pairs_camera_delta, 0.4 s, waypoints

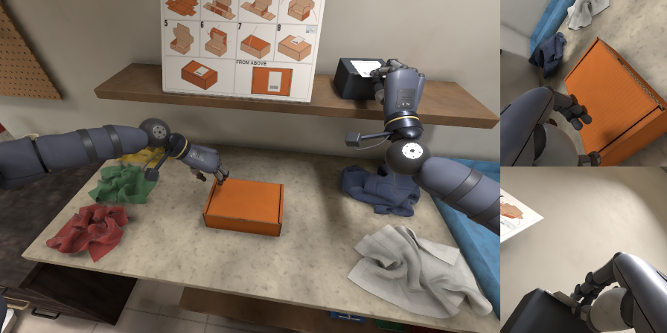R 307 -216 523, 7 -58 82, 2 -82 -58, 0, tips 15 41 124, 24 53 126, 6 53 125, -10 40 64, -21 39 58. L -120 41 675, 6 51 86, -99 -10 12, 36, tips 15 -22 124, 23 -72 126, 6 -72 125, -10 -40 66, -21 -39 60. Base. Head 8 45. Camera 1464, 0 -71 -71

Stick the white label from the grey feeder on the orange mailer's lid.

R: position x=-1 y=-5 z=-25 grip=+1 thumb thumb_x=+1 thumb_y=+15 thumb_z=-5 index index_x=-2 index_y=-9 index_z=-4 middle middle_x=-1 middle_y=-4 middle_z=-2 ring ring_x=+0 ring_y=+0 ring_z=-5 little little_x=+0 little_y=+0 little_z=-4 | L: position x=+0 y=+0 z=+0 grip=-1 thumb thumb_x=+0 thumb_y=+0 thumb_z=+0 index index_x=+0 index_y=-1 index_z=+0 middle middle_x=+1 middle_y=+0 middle_z=+0 ring ring_x=+0 ring_y=+0 ring_z=+0 little little_x=+0 little_y=+0 little_z=+0 | base forward=+0 left=+0 turn_left=+0.0
